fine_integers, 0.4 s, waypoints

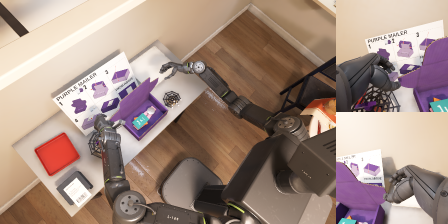R 660 -231 213, 19 78 -59, 97 -24 1, 32, tips 13 17 105, 18 62 105, 3 62 105, -10 63 103, -23 64 92. L 684 155 231, 8 -46 -89, -99 -14 -2, 32, tips 12 -17 105, 18 -62 106, 3 -62 105, -10 -62 102, -23 -64 92. Base. Camera 383 293 1194, 11 -35 -93, -76 -64 15
66028,-23109,21269,-18844,-14835,-9555,3182,1278,1713,10464,1767,6153,10537,311,6158,10477,-1037,6277,10258,-2326,6377,9188,68364,15483,23144,21019,-18342,5326,3233,1213,-1695,10455,1761,-6170,10556,339,-6207,10499,-1042,-6220,10224,-2304,-6374,9165,0,0,0

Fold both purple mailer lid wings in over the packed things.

66479,-22980,20967,-18775,-14773,-9595,3204,1287,1685,10468,1759,6167,10542,311,6140,10487,-1037,6261,10255,-2319,6415,9181,68604,15679,22521,21050,-18273,5435,3260,1224,-1668,10459,1759,-6186,10558,342,-6191,10541,-1044,-6211,10224,-2294,-6329,9206,16,-8,-1
